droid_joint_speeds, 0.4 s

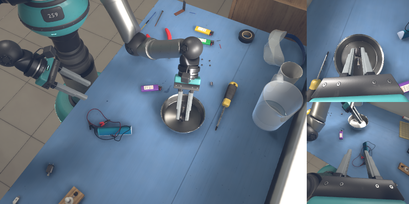R joints 83 50 -89 137 -114 46 25, 330 41 161, 26 69 -68, 94 -35 0, 40. L joints 16 12 34 107 36 -102 135, 444 327 41, 59 -27 -76, -42 -91 0, 18. Torso joints 147. Camera 844 114 885, -49 14 -86, 28 96 -1

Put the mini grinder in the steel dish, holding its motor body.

[0.00, 0.00, 0.00, 0.00, 0.00, 0.00, 0.00, 0.51, -0.03, -0.02, 0.00, -0.04, 0.00, 0.06, -0.04, 0.52, 0.000]
